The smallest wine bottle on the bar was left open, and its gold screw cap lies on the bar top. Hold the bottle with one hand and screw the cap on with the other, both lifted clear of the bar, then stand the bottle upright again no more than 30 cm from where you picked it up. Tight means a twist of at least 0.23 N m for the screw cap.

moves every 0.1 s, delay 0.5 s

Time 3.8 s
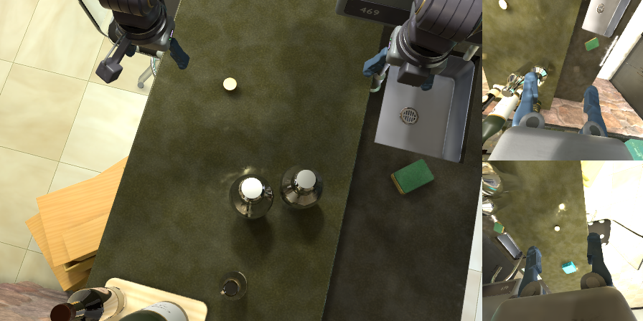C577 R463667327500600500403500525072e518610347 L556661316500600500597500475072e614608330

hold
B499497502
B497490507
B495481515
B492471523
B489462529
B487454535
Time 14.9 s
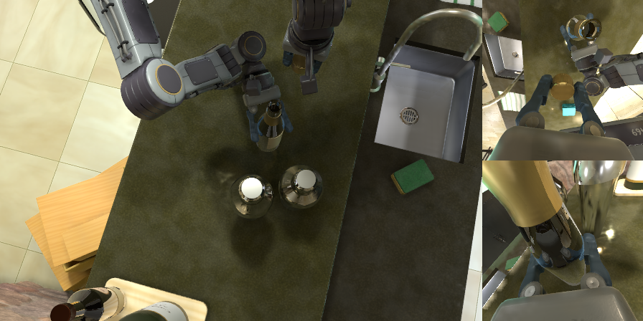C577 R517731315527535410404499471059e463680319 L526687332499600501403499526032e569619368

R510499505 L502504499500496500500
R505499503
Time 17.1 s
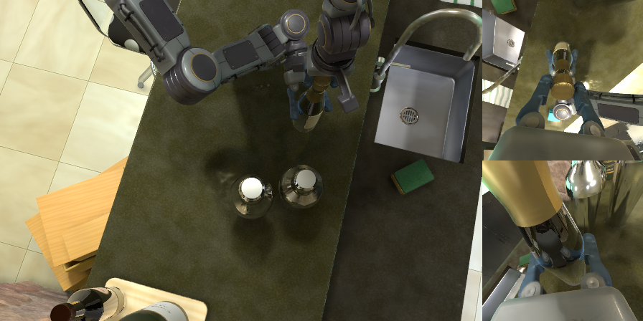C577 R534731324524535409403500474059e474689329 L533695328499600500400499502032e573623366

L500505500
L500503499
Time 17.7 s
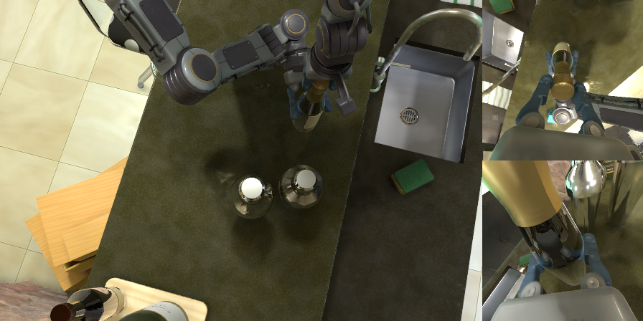C577 R534731324524535409403500474059e474690329 L533698328499600500400499502032e574625365

hold
hold
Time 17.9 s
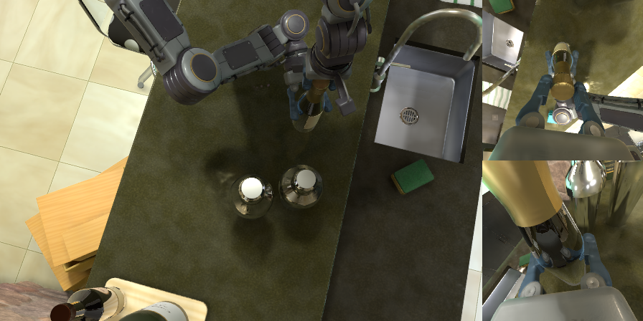C577 R534731324524535409403500474059e474690329 L533698328499600500400499502032e574625365

L501500499500512500500
R500499500500499500500 L501500499500526500500
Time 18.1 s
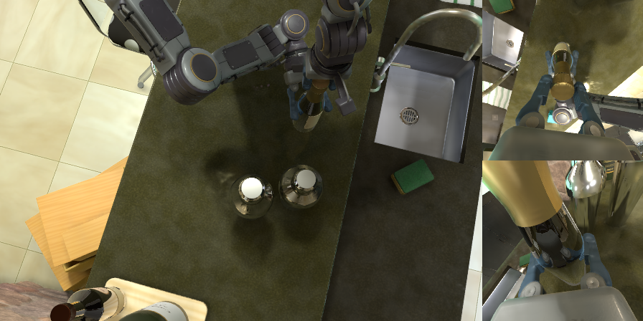C577 R534731324525535409403500474059e474689329 L533698328499600500400499502032e574625365

R500499500500498500500 L501500499499544500500
R500499500500497500500 L501500500499557499500
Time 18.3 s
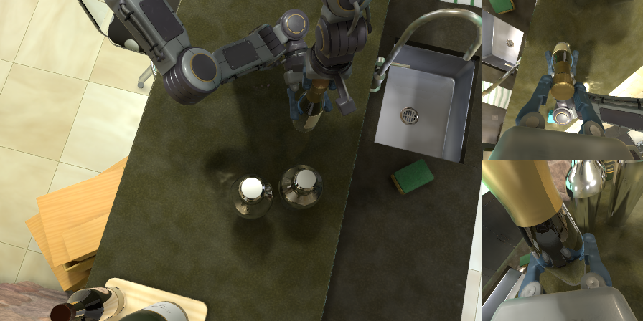C577 R534731324525535409403500474059e474689329 L533698328499600500400499502032e574625365

R500499501500496500500 L501500500499565499500
R501499501500495500500 L501500500499568499500
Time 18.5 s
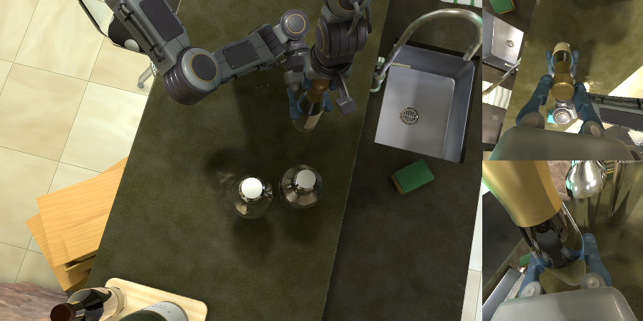C577 R534731324524535409403500474059e474689329 L533698328499600500400499505032e574625365

R501499501500495499500 L501501499499569499500
R501499501500494499500 L501500499499569499500
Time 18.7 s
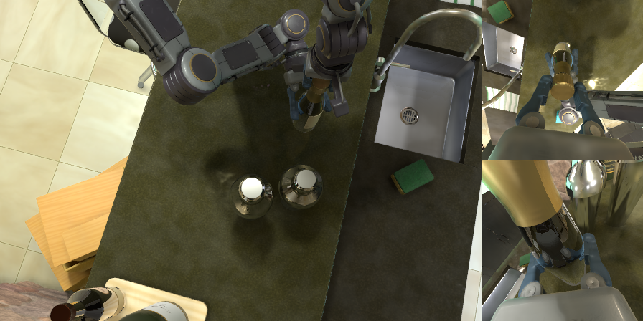C577 R534731324525535410404499473059e474689328 L533698328499600501404499528032e573624365

R500499501500493500500 L501500499499569499500
R500499501500492500500 L501500499499569500500
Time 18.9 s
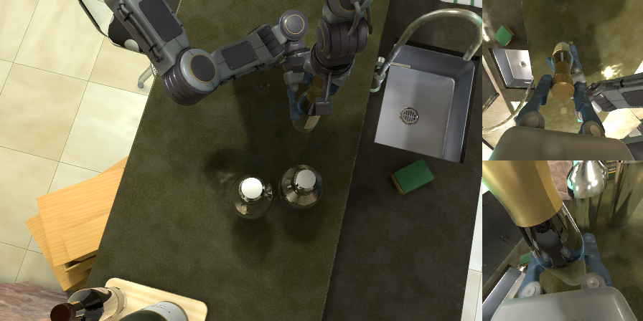C577 R534731324528535410405499470059e473689328 L533698328499600501428499569032e572622366

R501499501500491499500 L501500499499569500500e494494504
R501499501500491499500 L500500499499569500500
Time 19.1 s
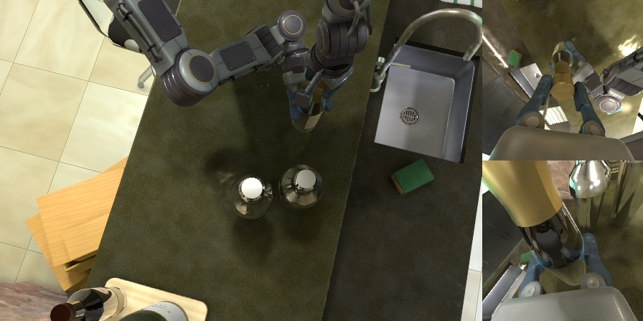C577 R534731324530535411405499468059e473688327 L533698328499600501452499588032e571621367

R501499501500491499500 L500500498499569500500
R500499501499491499500 L500500498499569500500
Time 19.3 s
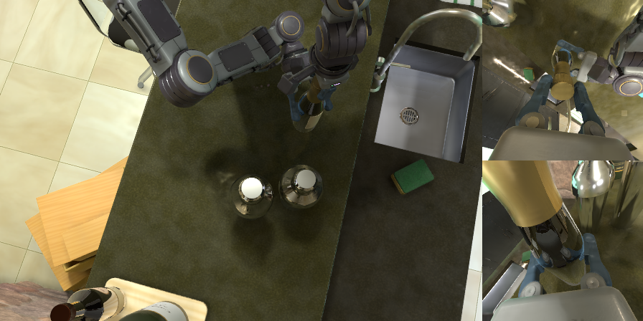C577 R534731324533535412407499464059e472688326 L533698328500600501492499600032e569619368

R501499502499490499500 L500500499499569500500
R501499502499490499500 L500500499499569500500
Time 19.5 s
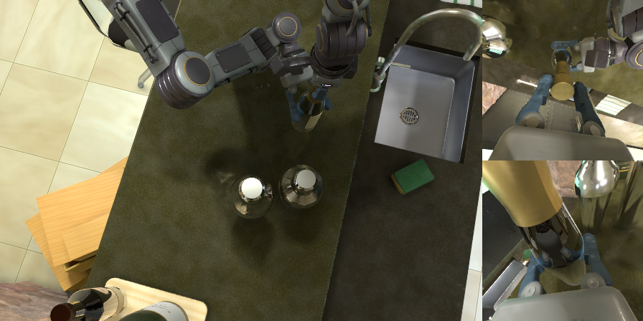C577 R535731325537535414409499460059e471687325 L533698328500600501532499595032e568618369

R501498502499490499500 L500500499499569500500
R501498501499490499500 L500499499499570500500
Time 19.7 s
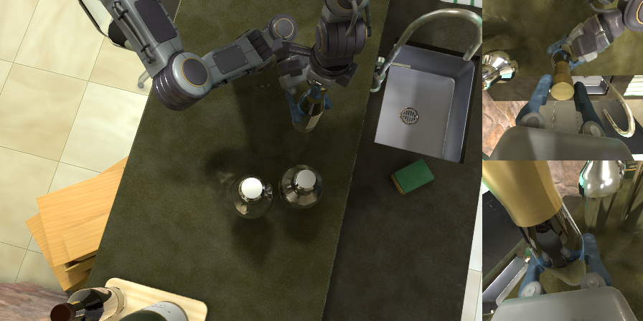C577 R535731325543536417411499454059e470686324 L533699328500600501575499566032e567617370

R501498501499490500500 L500500499499570500500
R501499501499490500500 L500500499499569500500e492495505
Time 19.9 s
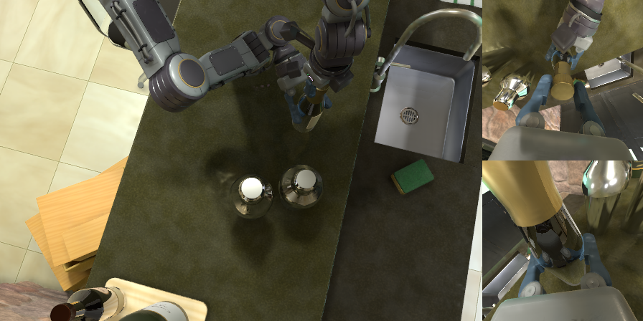C577 R535731325548536420414500449059e469684323 L533699328500600501595500531032e565616371

R501499502499490500500 L500500499499569500500
R501499502499491500500 L500500499499569500500
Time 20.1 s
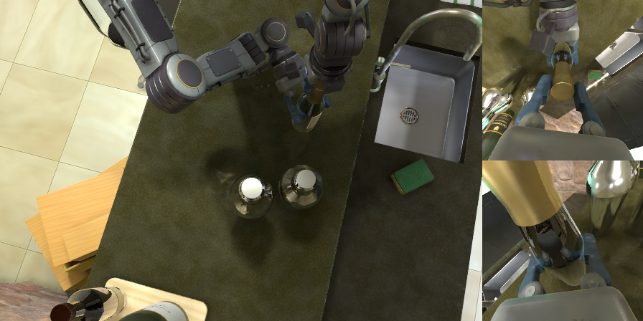C577 R535731325553535423417500444059e468682322 L533699328500600501599500490032e564614372

R501498501499491500500 L500500499499569500500
R501498501499492500500 L500500500499569500500
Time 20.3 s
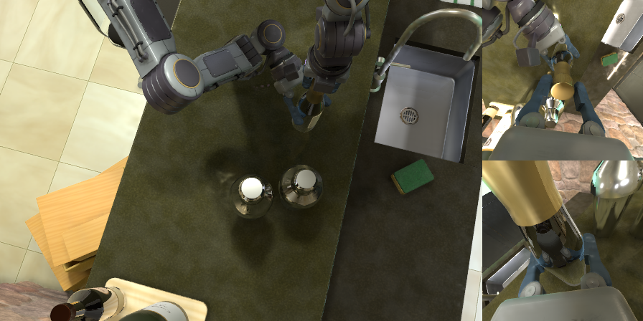C577 R535731325556535425420500440059e467680321 L533699328500600500591500459032e562613373

R501498501499492500500 L500500500499569499500
R501499501499493500500 L500500500499568499500
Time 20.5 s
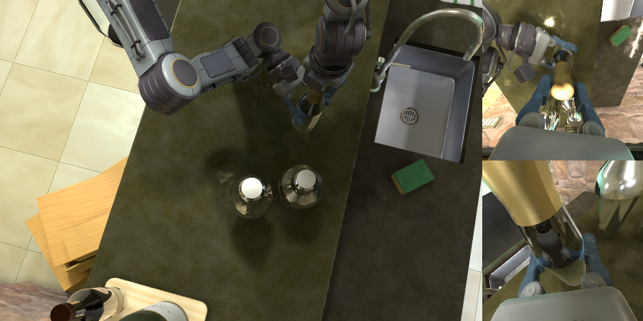C577 R535731325561535429424500435059e466678320 L533699328500600500567500426032e561612374

R501499501500493501500 L500500500499563499500
R500499501500494501500 L500500500499555499500e491497503
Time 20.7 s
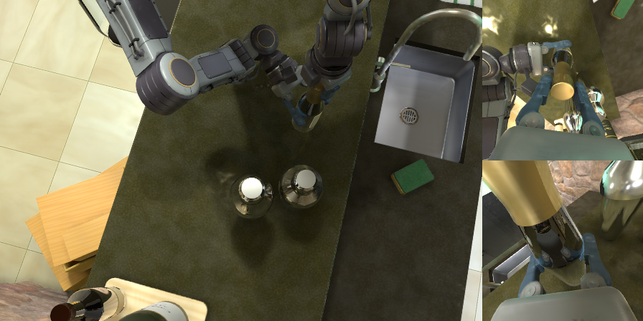C577 R536731325565535433428500430059e465676320 L533699328499600500522500402032e559611375

R500499501500495501500 L500500500500544500500
R500499500500496501500 L500500500500534500500
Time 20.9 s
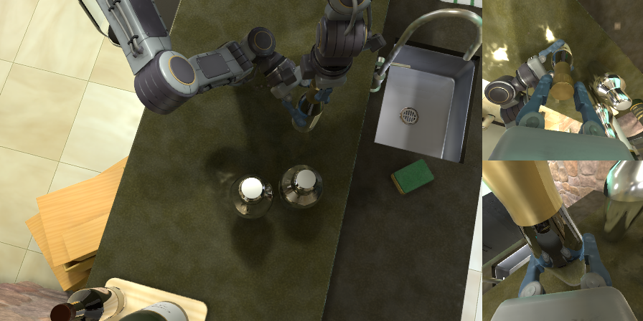C577 R536731325568535435431500428059e466674319 L533699328499600500491500400032e556610376

R500500500 L500500500500524500500
R500499500500498500500 L500500500500517499500
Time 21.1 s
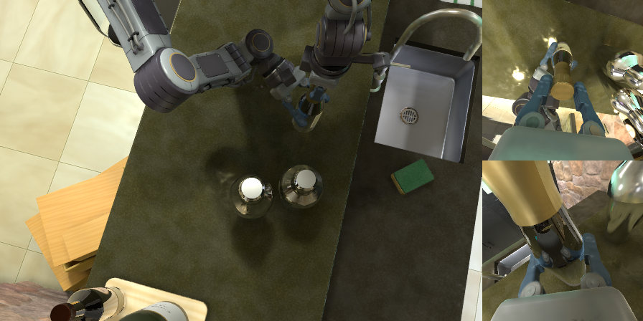C577 R536731326570534438434500425059e466672319 L533699328500600500454500411032e554609377

L500500500500510499500
R500500500500498501500 L500500500
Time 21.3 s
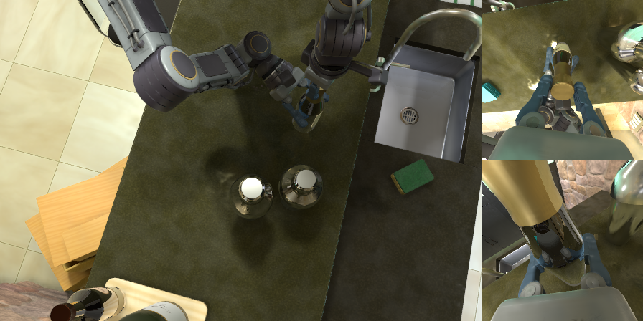C577 R536731326572534440436500423059e466670319 L533699328500600500431500428032e553609377

hold
hold
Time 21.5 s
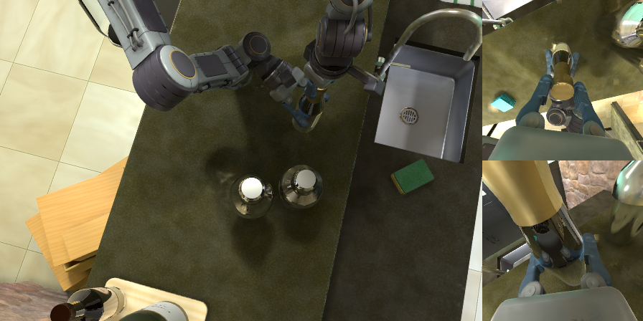C577 R536731326573534441437500422059e466670319 L533699328499600500420499440032e552609377

R500499500500499500500 L500500500500500500500
hold
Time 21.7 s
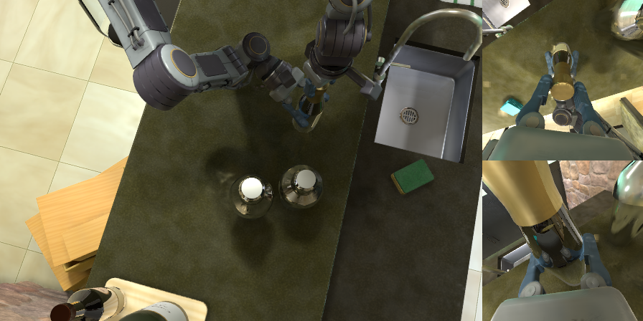C577 R536731326573534440436500423059e466670319 L533699328499600500417499445032e552608378

L500500500500501500500
L500499500500502500500
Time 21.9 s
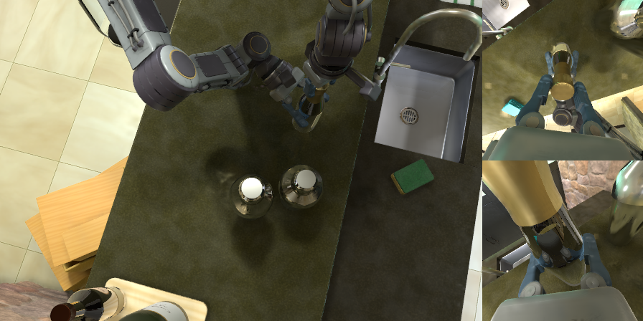C577 R536731326572534440436500423059e466670319 L533699328500600500416499445032e552608378

hold
L500500500500501500514
